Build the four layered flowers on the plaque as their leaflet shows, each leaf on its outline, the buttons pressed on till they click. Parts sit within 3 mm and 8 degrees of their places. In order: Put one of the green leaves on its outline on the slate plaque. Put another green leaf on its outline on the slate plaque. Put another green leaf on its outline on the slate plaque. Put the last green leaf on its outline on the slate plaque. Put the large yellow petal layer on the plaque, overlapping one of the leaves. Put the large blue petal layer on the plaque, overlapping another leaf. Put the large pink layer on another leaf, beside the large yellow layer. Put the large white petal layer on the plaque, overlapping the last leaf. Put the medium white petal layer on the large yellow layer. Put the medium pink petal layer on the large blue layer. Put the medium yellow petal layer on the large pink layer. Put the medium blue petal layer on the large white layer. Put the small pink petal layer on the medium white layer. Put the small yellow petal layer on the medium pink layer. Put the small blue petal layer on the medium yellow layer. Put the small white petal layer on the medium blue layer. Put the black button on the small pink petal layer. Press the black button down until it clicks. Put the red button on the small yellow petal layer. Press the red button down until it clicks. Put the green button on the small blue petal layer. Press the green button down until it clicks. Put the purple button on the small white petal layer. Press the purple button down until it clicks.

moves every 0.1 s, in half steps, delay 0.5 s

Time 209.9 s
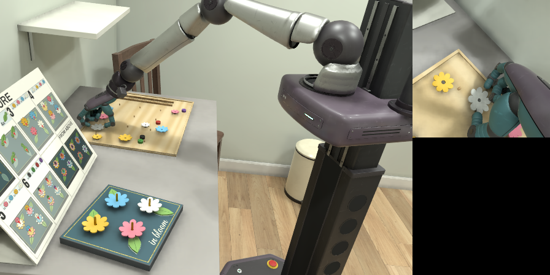C528 R423651522500600500401500485028t516517607i516576607m506543574r490540566l478539559e513540514

Rt501503500i501495500
Rt500499500i500498499
Rt500502499i501496498m500500498r500501498l500500498
Rt500504498i501495497m500500497r500500497l501500497
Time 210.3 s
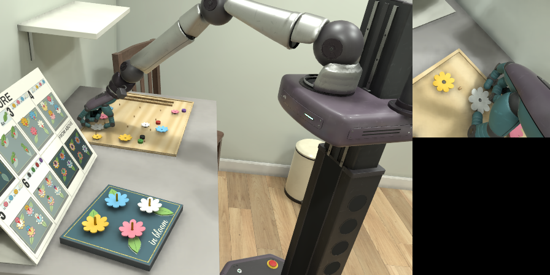C528 R423651522500600500401500485023t516520607i516573608m506543574r490540566l478539559e513540514

Rt500502499i500498499m500500497
R503500500t500504499i500496499m500500497r500500497l501501497
Ri500496500m500500497r500500497
Rt500503499m500500497l500500498
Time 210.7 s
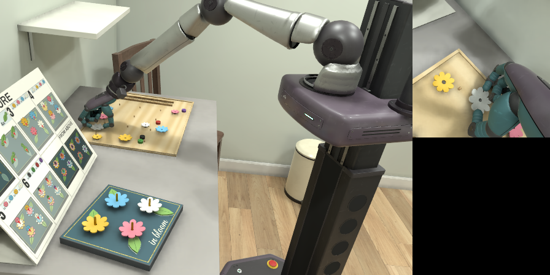C528 R423651522500600500401500485022t516520607i517571608m506543574r490540566l478539559e513540514

Ri501495499m500500497r500500497l500500498
Rm500500497r500501498l500501498
Rm500501498
hold
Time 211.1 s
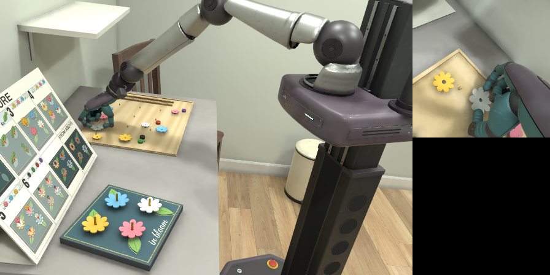C528 R423651522500600500401500485020t517522606i517571608m506544569r490540561l479540555e513540514

R503498498m500500501l500500501
R502486499r500501501
R505472496
R520456480m500500501
R541448459
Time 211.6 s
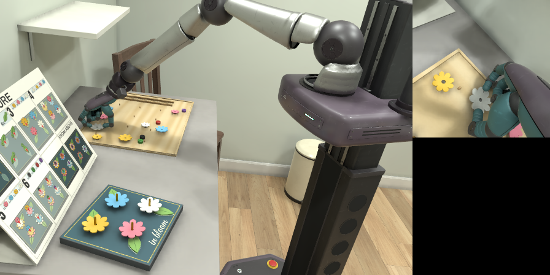C528 R423651523500600500401500485021t517522606i517570608m506544566r490541559l479541553e513540514

R562452430
R577460406m500500499r499500499l500500499
R582470390m500500498
R579476380
R572478373
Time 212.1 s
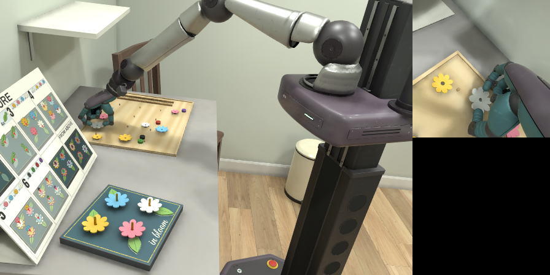C528 R424647521500600500401500485020t517522606i517571608m506544567r490542560l478541554e514533515

R565478368502502499500m500500501l501500501
R555476363r500500501
R548476361
R541476359m500500501
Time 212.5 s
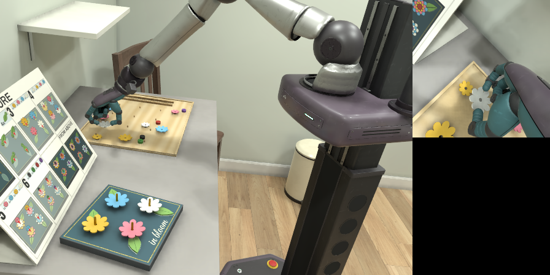C528 R436641505500600500401500485020t517522606i517571608m506544566r490542559l478541553e519521516

R533476357e475464424
R527472357500502500500
R523470357499502498500
R517472357
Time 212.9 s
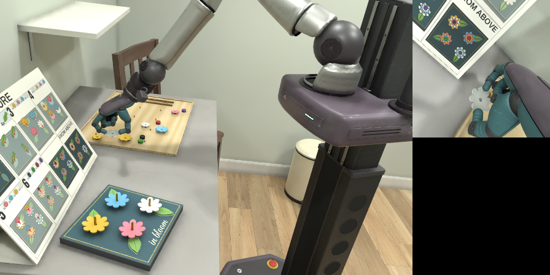C528 R445638485500600501401500486020t517522606i517571608m506544567r490542560l479541554e518513510

R514478356m500500499r500500499l500500499
R510488354m500500498r500500498e474490387
R507496354500502500500e474502389
R507502354
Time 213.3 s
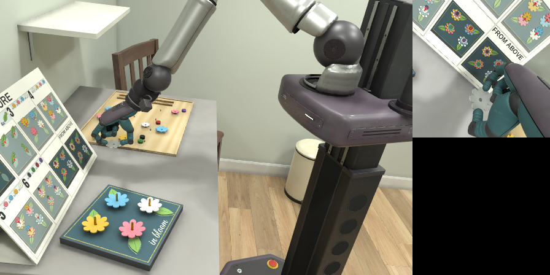C528 R449634465500600501401500487020t517522606i517571608m506544568r490542560l479541554e515507497

R509506353
R510510354
R510514357e488528394
R511518372e488536408
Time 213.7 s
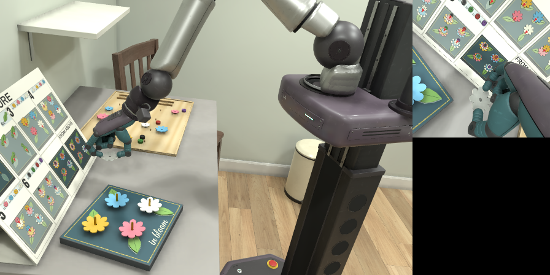C528 R451631440501600500401501488020t517522606i517571608m506544566r490542559l478541553e511504480

R511522392e490538424
R509522423e491534444
R508520451e492530463
R503514475
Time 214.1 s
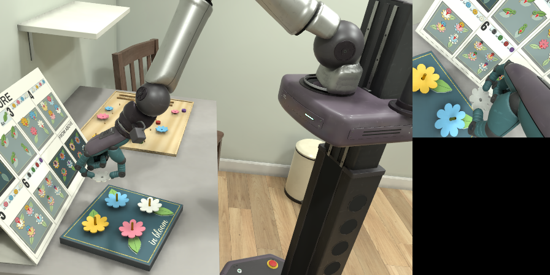C528 R452633417501600500401501488020t517522606i517571608m506544566r490542558l478541553e508507462

hold
R500502497
hold
hold
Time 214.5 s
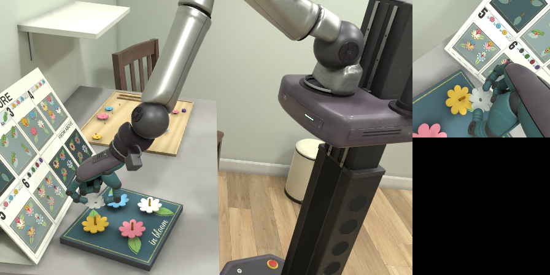C528 R453636403501600500401501488020t517522606i517571608m506544566r490542558l478541553e507512452

hold
R502502503501502502500
R502504503502502503500
R504506502
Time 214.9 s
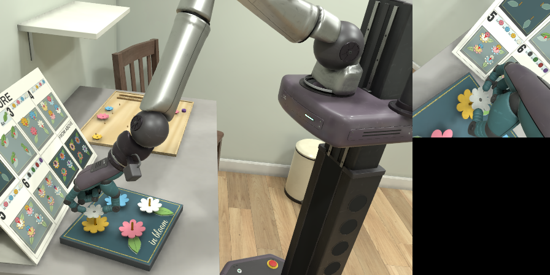C528 R453637401501600500401501488020t517522606i517571608m506544566r490542558l478541553e506513451

R503508500
R501510502
R501512502
R501512502
R501512502
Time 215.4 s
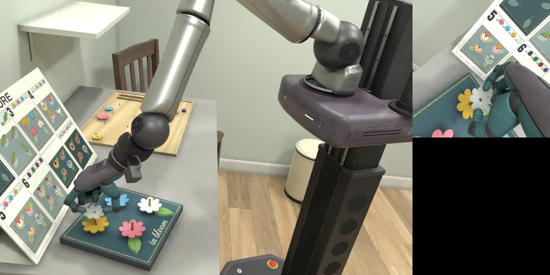C528 R454638401500600501401500489020t517522606i517571608m506544566r490542558l478541553e506514451

R501512502
R502512503
R501510502
R501510502
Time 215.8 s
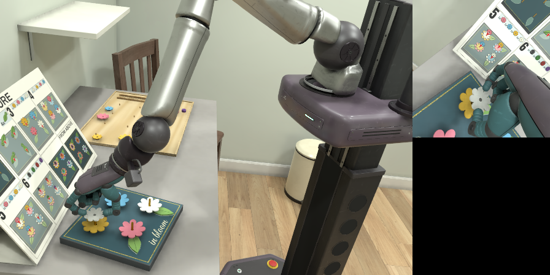C528 R454640401499600501401499489020t517522606i517571608m506544566r490542558l478541553e506516450

R501510502
R501512502
R502510503t499501500i500498499
Rt501500500i500499500
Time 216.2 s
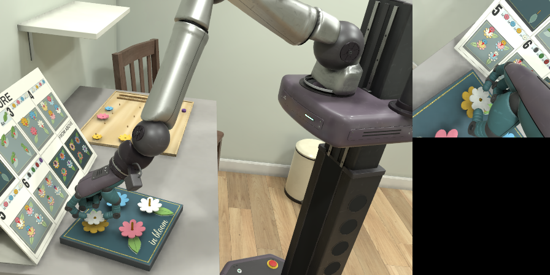C528 R454642401499600501401500489020t517522606i517571608m506544566r490542558l478541553e505517450

Rt500498500i500502500
Rt500495500i500504500
R501498502t498494501i499507500m500500502r500500502l500500502
Rt499496500m500500505r500500503l500499504
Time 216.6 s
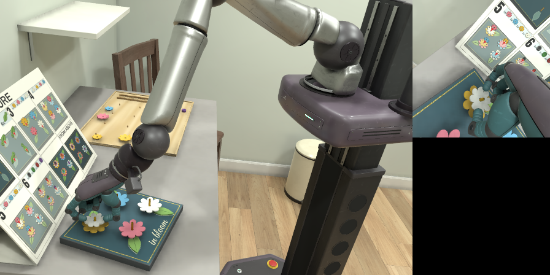C528 R454644401499600501401499489020t517522607i517571608m506544566r490542558l478541553e504519450

Ri499503500m500500506r500500504
Rm500500506l501499504
Rr500500502
Ri500499500r500500502
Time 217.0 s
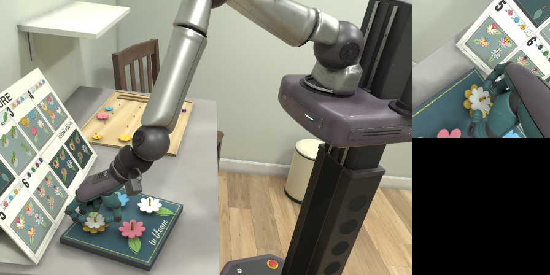C528 R454644401499600501401499489028t516517607i516576608m506544567r490542560l478541554e504519450

Rm500500501l500500501
Rr500500502
Rr500499501
Rr500499501
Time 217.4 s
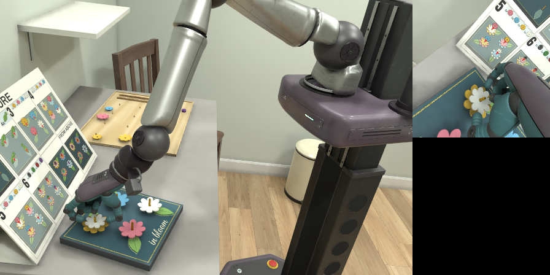C528 R454644401499600501401499489029t516517607i516577608m506544574r490541564l479539559e504519450

Rr500499501
R501492502
R501478502
R500460513500502500500
R499444531500504500500
R493442563498506501500e515446546
R488450600500508500500e512450566
R483464630500512500500
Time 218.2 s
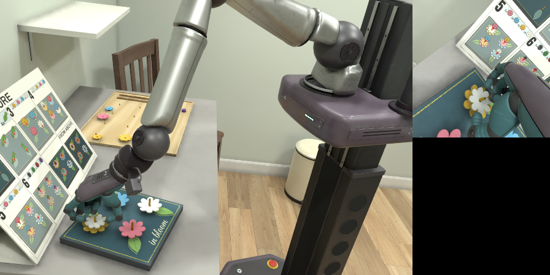C528 R454643401499600501401499489029t516517607i516577608m506544574r490540566l478539559e505518450

R483472646500514500500
R482478652500516500500
R483480653500518500500e516474588
R483482653500518500500
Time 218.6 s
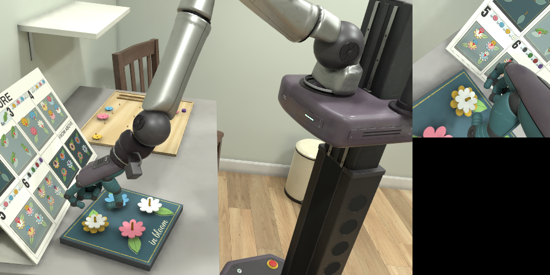C528 R453635408499600501400499492029t516517607i516577608m506544574r490540566l478539559e507511455

R484488655499520498500
R483494653499520498500
R483504653500520500500
R480506653500520500500e513508573
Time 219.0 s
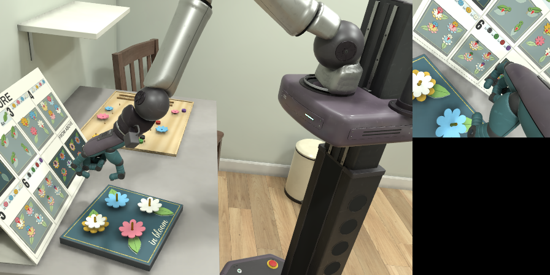C528 R449632431499600501400499499029t516517607i516577608m506544574r490540566l478539559e509505468

R480506653500522500500
R478504653498522501500
R475502652498522501500
R472504652500522500500
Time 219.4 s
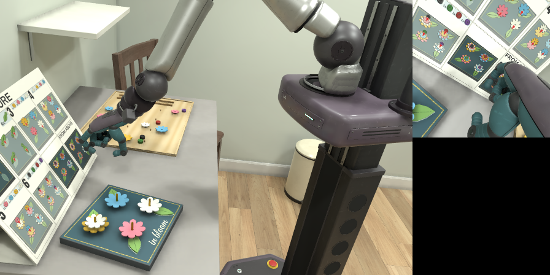C528 R446630455500600501401500510029t516517607i516577608m506544574r490540566l478539559e512503480

R469506651500522500500e500520533
R468512650500522500500
R465516649500522500500
R464522648500520500500
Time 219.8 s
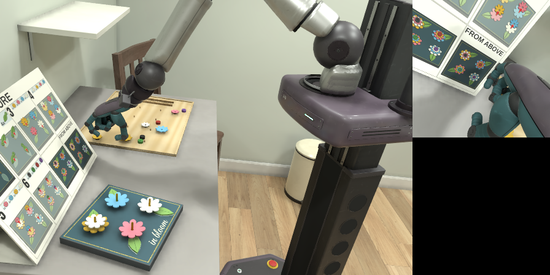C528 R442632481500600500403500523029t516517607i516577608m506544574r490540566l478539559e514504491

R460524646501520502500
R456526644501518502500
R452528642501518502500
R451528630501516502500
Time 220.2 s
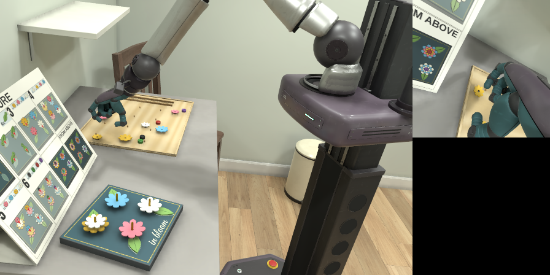C528 R437634502500600500406500533029t516517607i516577608m506544574r490540566l478539559e513508495

R451528615501514502500
R462526592501510502500
R472524566501508502500
R485518539
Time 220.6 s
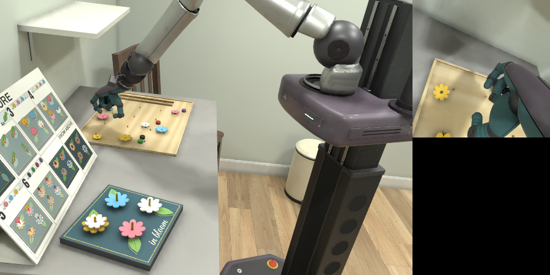C528 R431638525500600500410501543029t516517607i516577608m506544574r490540566l478539559e506519488

hold
hold
hold
hold
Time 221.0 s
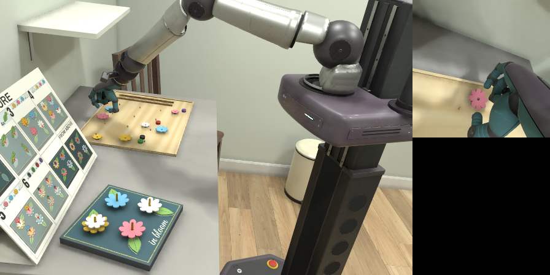C528 R424643541500600500413500549029t516517607i516577608m506544574r490540566l478539559e501536485

hold
hold
hold
R503498498
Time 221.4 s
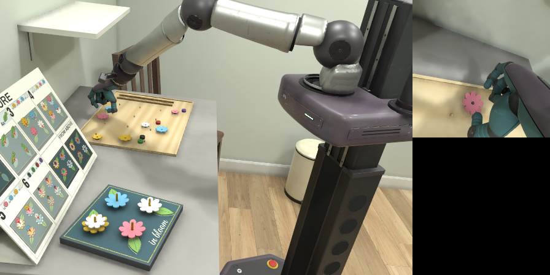C528 R423644543500600500413500550029t516517607i516577608m506544574r490540566l478539559e501539486

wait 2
R503508498
R503520498500498500500
R504530499
R503534500
R503526500
R502518499
R502510499
hold
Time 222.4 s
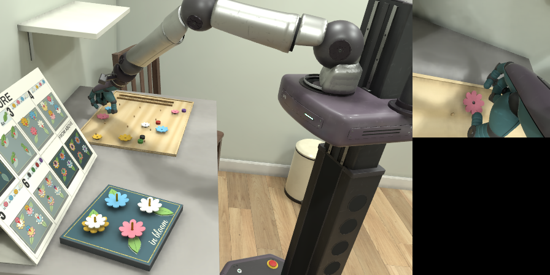C528 R423647543500600500413500549029t516517607i516577608m506544574r490540566l478539559e501541487

hold
Rt501505500i501495500
hold
Ri501495500
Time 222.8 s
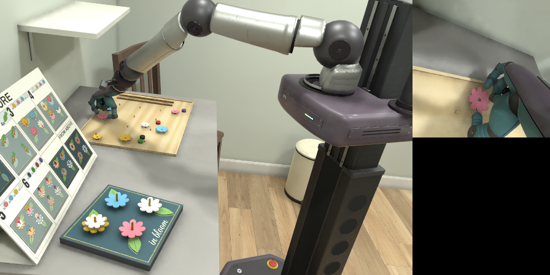C528 R423651543500600500413500549029t516517607i516577608m506544574r490540566l478539559e501544488

Rt500503500i500495500
Ri500495500
Rt499500499i500497498
Rt500501499i501497498m500500498r500500498l501500498
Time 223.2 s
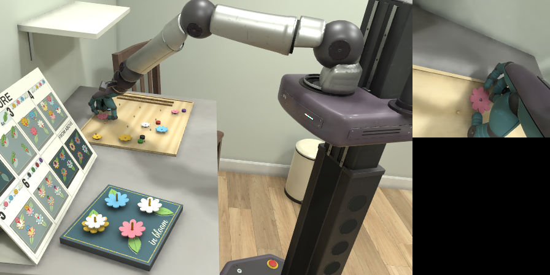C528 R423651543500600500413500549024t517520607i517573608m506544574r490540566l478539559e501544488

Rt500502499m500500497r500500497
Rt501505499i501495499m500500497l501500497
Rt500504499m500500497r500500497
Rm500500497r500501498l500501498
Rr500501498
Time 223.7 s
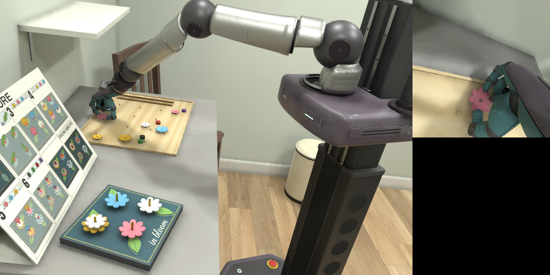C528 R423651543500600500413500549021t516520607i517570608m506544574r490540566l478539559e501544488

hold
hold
R503484498
R505468494
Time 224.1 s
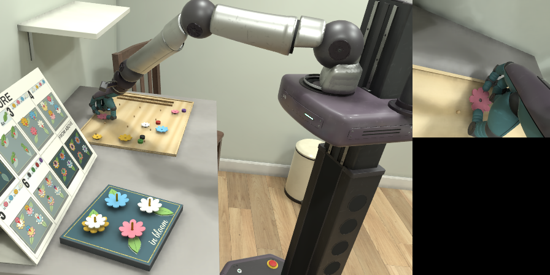C528 R423651543500600500413500549020t517522607i517570608m506544570r490540562l479539556e501544488

R515456471500496500500e500442480
R528454441500492500500e506414481
R544464406500488500500e517392502
R555476383502486499500
R559484375500484497500
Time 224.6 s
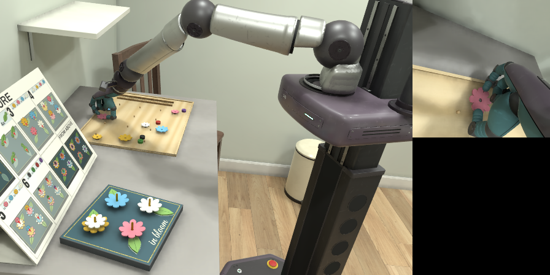C528 R423650543500600500413500549020t517522607i517570608m506544568r490541561l479540555e501543487

R554486376500482497500e558424597
R548484378499480498500e553448583
R547480369500478500500e541462557
R547478359498478501500e532466536
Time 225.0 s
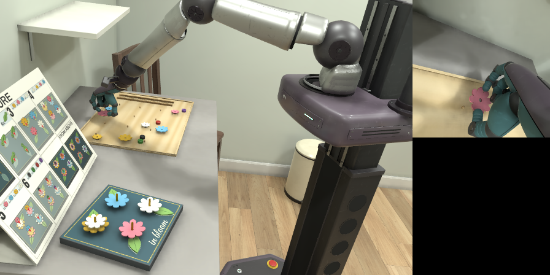C528 R428644532499600500411499545020t517522607i517570608m506544568r490541561l479540555e503528488

R549476355498476501500e523468517
R549476353498476501500e513472500
R549478353500476500500e505474486
R548478351499476498500e498476474
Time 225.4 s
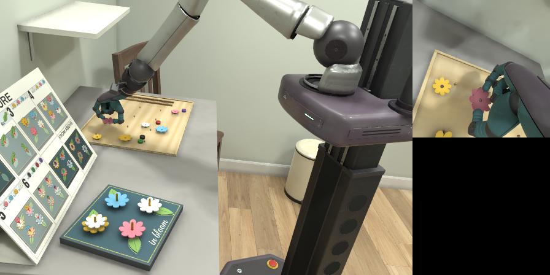C528 R435642516501600501407500537020t517522607i517570608m506544568r490541561l479540555e512517502

R548480351499474498500
R545478351499476498500
R545478351500476500500
R541478351500476500500e484484442
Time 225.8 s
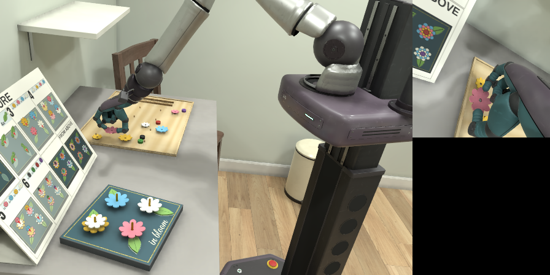C528 R442639494500600501403500526020t517522607i517570608m506544568r490541561l479540555e515512504

R541482351500476500500
R541488351499478498500
R539494350500480500500
R536502355500480500500e474514427
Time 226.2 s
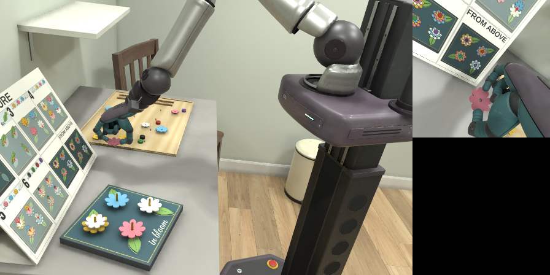C528 R450636468500600500401500511020t517522607i517570608m506544568r490541561l479540555e514509497

R531510366500482500500
R527516389500486500500
R519520423
R514518452498494501500
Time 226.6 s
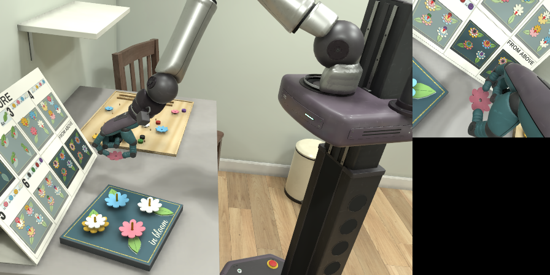C528 R456633444501600501400501499020t517522607i517570608m506544568r490541561l479540555e511507487

R507514477
hold
hold
hold
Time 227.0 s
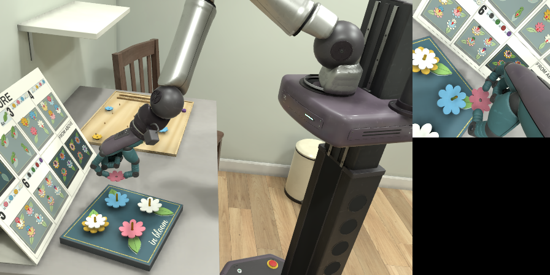C528 R460635427501600501400501491020t517522607i517570608m506544568r490541561l479540555e507511476

hold
hold
hold
hold
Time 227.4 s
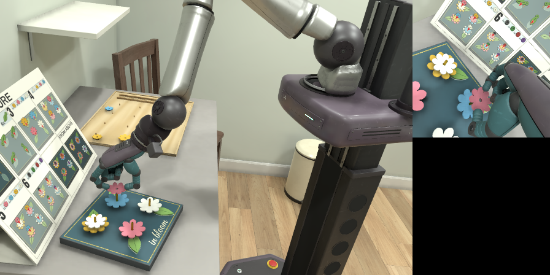C528 R461637423500600500401500489020t517522607i517570608m506544568r490541561l479540555e506513475

R500500503
hold
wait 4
R504502502
R504506502
